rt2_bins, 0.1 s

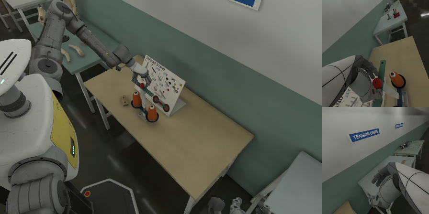R 564 -426 638, 51 57 -65, 74 -67 0, 36, tips 14 24 134, 26 77 136, 7 77 135, -11 43 71. L 509 422 328, -1 0 -100, -84 54 1, 39, tips 14 -23 134, 26 -78 135, 7 -78 135, -11 -44 71. Base. Camera 307 -472 1192, 22 60 -77, 94 -35 0

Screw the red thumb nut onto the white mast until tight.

0 128 128 128 128 128 128 167 128 128 128 128 128 128 128 128 128 128 128 128 128 129 128 128 128 142 159 128 128 128 128 128 128 128 128 128 128 128 128 128 128 128
